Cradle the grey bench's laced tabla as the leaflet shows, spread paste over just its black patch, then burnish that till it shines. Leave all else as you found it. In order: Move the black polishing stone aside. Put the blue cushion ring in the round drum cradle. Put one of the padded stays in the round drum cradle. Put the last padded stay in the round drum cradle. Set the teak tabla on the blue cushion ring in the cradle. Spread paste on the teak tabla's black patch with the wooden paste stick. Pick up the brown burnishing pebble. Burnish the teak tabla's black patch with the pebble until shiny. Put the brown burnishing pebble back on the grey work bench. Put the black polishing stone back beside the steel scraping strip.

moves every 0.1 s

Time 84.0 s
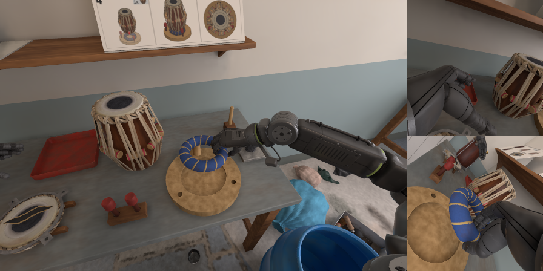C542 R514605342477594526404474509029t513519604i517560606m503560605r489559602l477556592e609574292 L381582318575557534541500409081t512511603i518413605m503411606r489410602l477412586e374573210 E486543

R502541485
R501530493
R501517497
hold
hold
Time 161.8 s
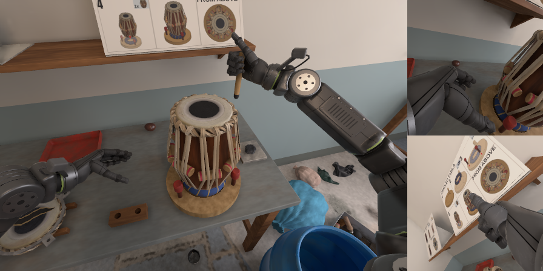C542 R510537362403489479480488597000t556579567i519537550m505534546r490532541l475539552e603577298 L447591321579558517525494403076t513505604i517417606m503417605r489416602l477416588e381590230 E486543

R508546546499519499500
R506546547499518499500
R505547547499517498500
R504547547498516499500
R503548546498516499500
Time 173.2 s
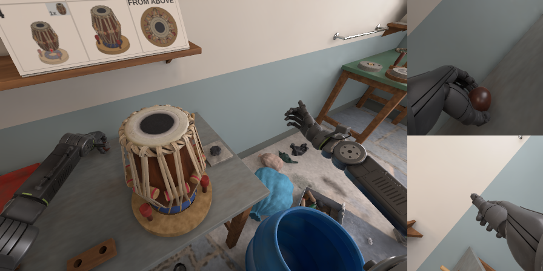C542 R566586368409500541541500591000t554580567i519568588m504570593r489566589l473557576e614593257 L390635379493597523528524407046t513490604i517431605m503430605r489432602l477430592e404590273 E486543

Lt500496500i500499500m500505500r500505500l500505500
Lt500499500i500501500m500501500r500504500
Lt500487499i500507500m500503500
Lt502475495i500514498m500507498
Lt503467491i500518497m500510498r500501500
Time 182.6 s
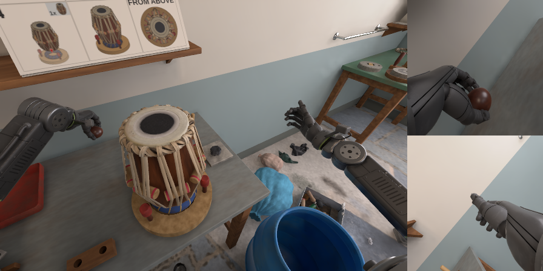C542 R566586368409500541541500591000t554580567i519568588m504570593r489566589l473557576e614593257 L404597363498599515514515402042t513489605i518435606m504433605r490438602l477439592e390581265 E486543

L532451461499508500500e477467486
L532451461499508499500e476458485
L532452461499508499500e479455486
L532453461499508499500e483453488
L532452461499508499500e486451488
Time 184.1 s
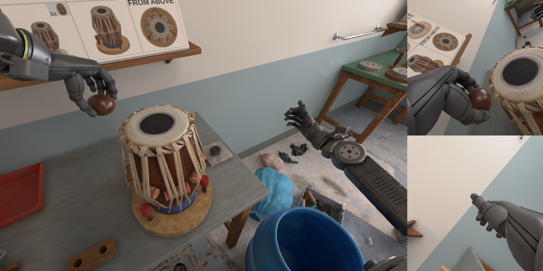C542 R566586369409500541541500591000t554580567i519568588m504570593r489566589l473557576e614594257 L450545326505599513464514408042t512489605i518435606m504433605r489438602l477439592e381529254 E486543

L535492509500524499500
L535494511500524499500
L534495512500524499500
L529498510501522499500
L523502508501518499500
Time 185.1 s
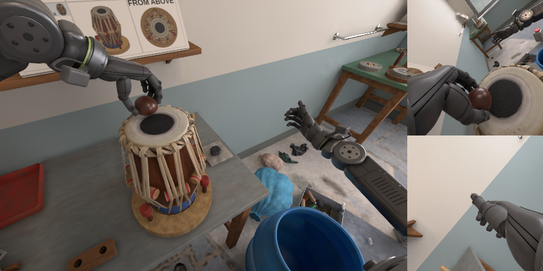C542 R566586368409500541541500591000t554580567i519568588m504570593r489566589l473557576e614594257 L468551332510599510429514431042t512489605i518435606m504433605r489438602l477439592e390533269 E486543

hold
hold
L499499499
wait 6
L498500498
L498502498501499500500
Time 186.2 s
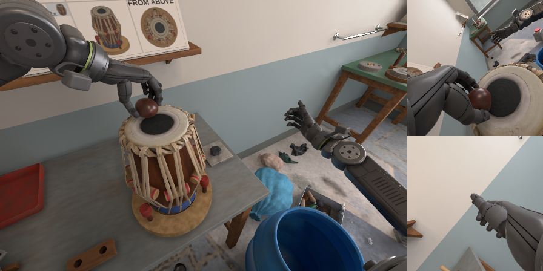C542 R566586368409500541541500591000t554580567i519568588m504570593r489566589l473557576e614594257 L467552332510599510429514431042t512489605i518435606m504433605r489438602l477439592e389534269 E486543

L499503498
hold
hold
L499500499
L503500503
L509501509
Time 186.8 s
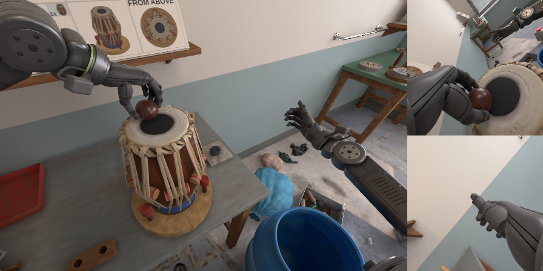C542 R566586368409500541541500591000t554580567i519568588m504570593r489566589l473557576e614594257 L467553332510599510430514430042t512489605i518435606m504433605r489438602l477439592e389535269 E486543

L506501506
L494501494
L484501484
L482501482
L492501492
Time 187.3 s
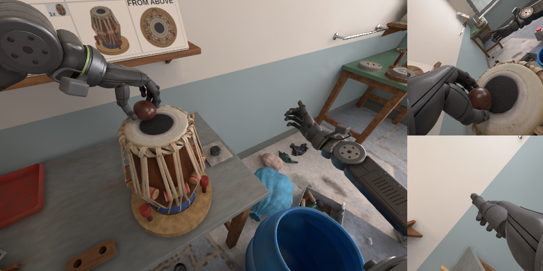C542 R566586368409500541541500591000t554580567i519568588m504570593r489566589l473557576e614594257 L466553331510599511430515430042t512489605i518434606m504433605r489438602l477439592e387536267 E486543

L508501507
L515502514
hold
L499501498
L485501484
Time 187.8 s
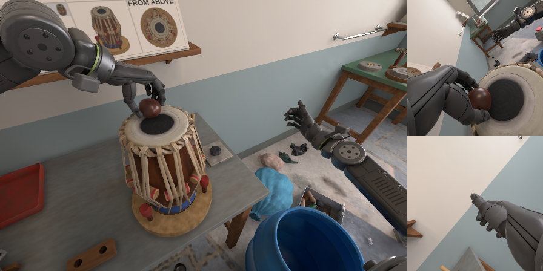C542 R566586368409500541541500591000t554580567i519568588m504570593r489566589l473557576e614594257 L468553334510599510430514430042t512489605i518434606m504433605r489438602l477439592e390535270 E486543

L483502482
L492502491
L507502506
L520501519
L517502516
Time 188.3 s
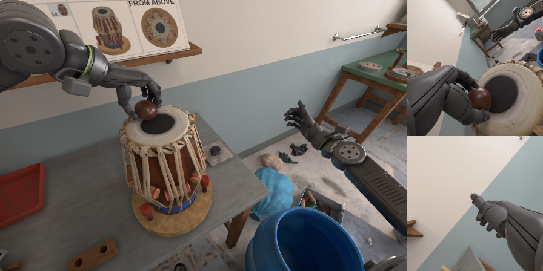C542 R566586369409500541541500591000t554580567i519568588m504570593r489566589l473557576e614594257 L468553333510599511430514430042t512489605i518435606m504433605r489438602l477439592e390536270 E486543

L502502500
L489502488
L488502487
hold
hold
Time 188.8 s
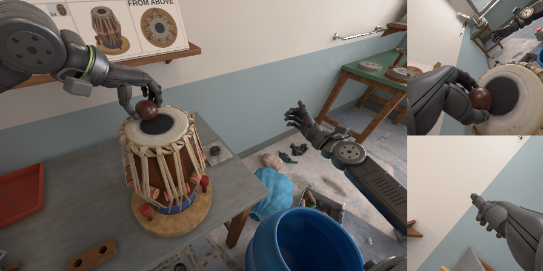C542 R566586368409500541541500591000t554580567i519568588m504570593r489566589l473557576e614594257 L467553332510599511430515430042t512489604i518434606m504433605r489438602l477439592e389536269 E486543

hold
hold
L494502494
L486502486499500500500t503467490i498520495m500513496r502504500
L489502489498500500500
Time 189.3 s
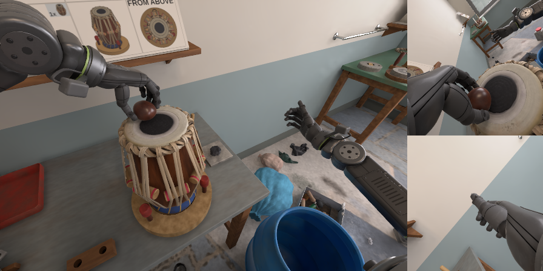C542 R566586368409500541541500591000t554580567i519568588m504570593r489566589l473557576e614594257 L466553330510599511430514430042t512488604i518434606m503433605r490438602l477439592e387537267 E486543

L503502502
L516502515
L520502519
L509502508
L490502489t500466490i500518496m501511497
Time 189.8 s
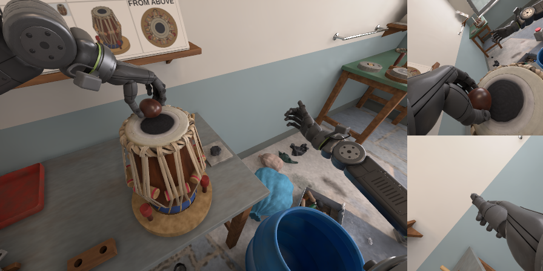C542 R566586369409500541541500591000t554580567i519568588m504570593r489566589l473557576e614594257 L469553334510599509430513430042t514490604i516435605m503434604r491438602l477439592e391536272 E486543

L481502480
L484502483
L499502498
L516502515
L520502519
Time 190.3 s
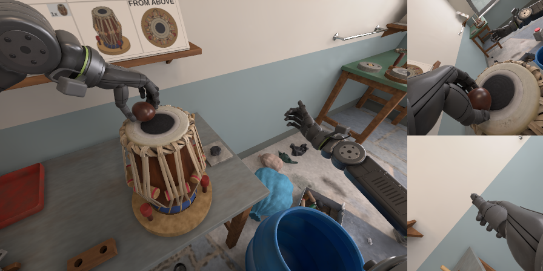C542 R566586369409500541541500591000t554580567i519568588m504570593r489566589l473557576e614594258 L467553332510599509430514430042t513489604i517435605m503434605r491438603l477439592e389537270 E486543

L509502508
L491502489
L474502473
L476502476
L495502495
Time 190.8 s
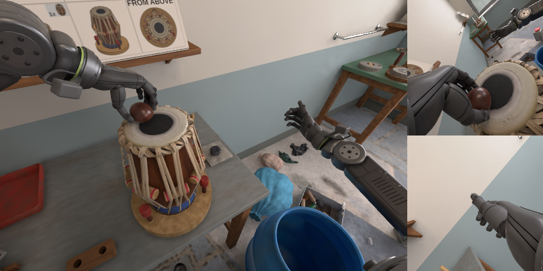C542 R566586368409500541541500591000t554580567i519568588m504570593r489566589l473557576e614594257 L464553329510599510430514430042t513489604i517434605m503433605r491437603l477439592e386538266 E486543

L517502516
L529502528
L520502518
L496502495
L478502477
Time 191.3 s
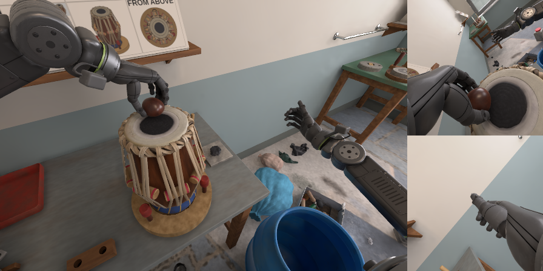C542 R566587368409500541541500591000t554580567i519568588m504570593r489566589l473557576e613594257 L470553334510599509430513430042t512489604i517434605m503433605r491437603l477439592e391537272 E486543

L473502473
L488502488
L512502511
L523502522i500519496r499505499
L519502517
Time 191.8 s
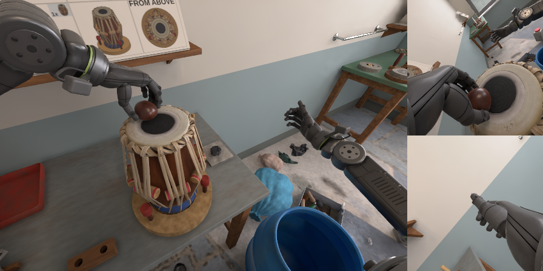C542 R567586369409500541541500591000t554580567i519568588m504570593r489566589l473557576e614594258 L467553332510599509430514430042t512489604i517435605m503433605r491437603l477439592e391538272 E486543

L500502498
L479502477
L475502474
L488502487
L510502509
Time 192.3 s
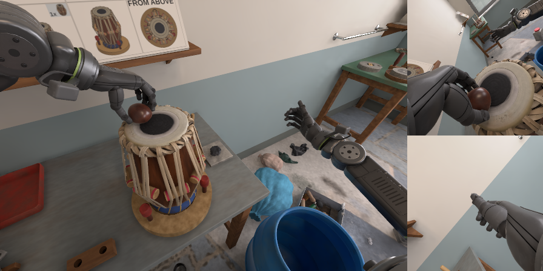C542 R566586368409500541541500591000t554580567i519568588m504570593r489566589l473557576e614594257 L464553329510599510430514430042t512489604i517434605m503433605r490438603l477439592e387539268 E486543

L530502529
L526502525
L504502502
L479502478
L465502464
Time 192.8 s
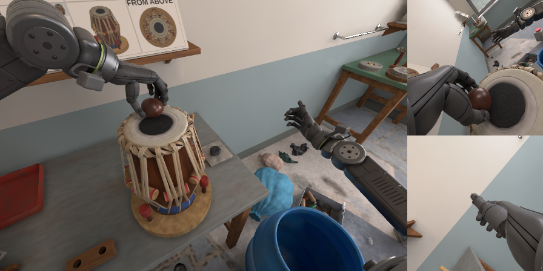C542 R566587368409500541541500591000t554580567i519568588m504570593r489566589l473557576e613594257 L469553333510599509430513430042t512489604i517434605m503433604r490438602l477439592e390539272 E486543

L476502476
L503502503
L525502524
L530502528
L513502511
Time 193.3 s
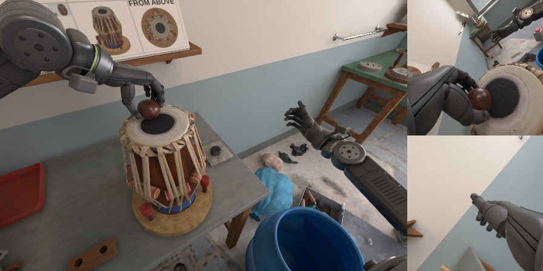C542 R566586369409500541541500591000t554580567i519568588m504570593r489566589l473557576e614594257 L470553334510599509430513430042t512489604i517435605m503433604r490438602l477439592e392540273 E486543

L486502484
L473502472
hold
L498502498
L523502522
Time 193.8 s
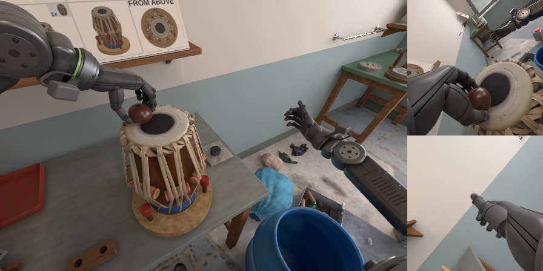C542 R566586369409500541541500591000t554580567i519568588m504570593r489566589l473557576e614594258 L465553329510599510430514430042t512489604i517435605m503434604r489438602l477439592e388541269 E486543

L527502526
L513502510
L497502495
L491502490
hold
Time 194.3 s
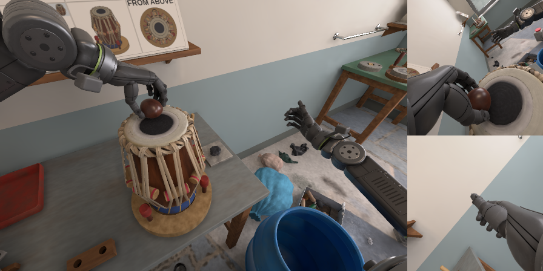C542 R566586368409500541541500591000t554580567i519568588m504570593r489566589l473557576e614594257 L469553333510599509430514430042t512489604i517435605m503433604r489438602l477439592e391540273 E486543

hold
hold
L500502500
L508502507
L513502512501500500500
